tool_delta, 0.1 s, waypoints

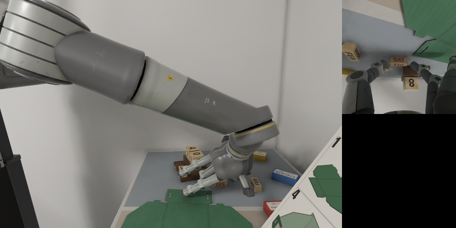R 136 360 545, -10 82 57, -99 -2 -15, 61, tips 0 -43 176, 30 125 157, 0 41 178, -30 125 157. Base. Camera 392, -2 24 97, 100 6 0

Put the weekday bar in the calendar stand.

R504500506500500499501t500500500i500500501m500500500r500500500 B501500500
